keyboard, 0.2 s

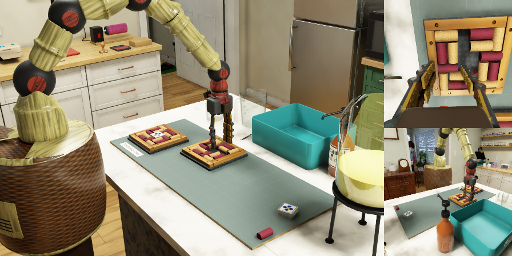R 75 778 1657, 0 100 0, -81 0 -59, 56. Base. Camera 832, -2 40 92, 100 5 0

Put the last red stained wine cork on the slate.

> r6 s1
